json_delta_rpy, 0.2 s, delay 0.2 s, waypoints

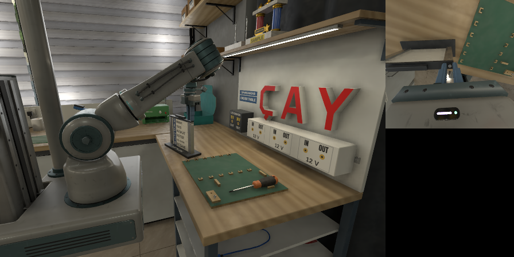R 431 409 1091, 0 -1 -100, 38 -92 1, 14. Base. Camera 193 -513 1285, 25 93 -25, 96 -27 -2

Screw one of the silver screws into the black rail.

{"arm": {"position": {"x": 0.4, "y": 0.1, "z": -0.6}, "rotation": {"roll": -0.1, "pitch": 0.1, "yaw": -16.5}, "grip": 0.00}, "base": {"forward": -0.1, "left": 0.0, "turn_left": 0.0}}
